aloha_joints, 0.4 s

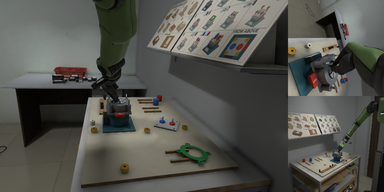R joints -40 50 99 -9 5, 327 -425 958, 35 -41 -84, 82 56 7, 0, tips 17 38 124, 18 52 126, 7 44 65, -10 42 57. Torso joints 941. Base. Camera -377 -450 1193, 95 -13 -30, -11 -99 7
[-0.690, 0.865, 1.736, -0.152, 0.093, 0.00, 0.017, 0.038, 0.124, 0.018, 0.052, 0.126, 0.007, 0.044, 0.065, -0.010, 0.042, 0.057, 0.941, 0.000, 0.000, 0.000]

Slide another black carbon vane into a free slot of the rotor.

[-0.691, 0.868, 1.736, -0.151, 0.095, 0.00, 0.017, 0.037, 0.125, 0.017, 0.055, 0.126, 0.007, 0.045, 0.065, -0.010, 0.042, 0.058, 0.941, 0.000, 0.000, 0.000]
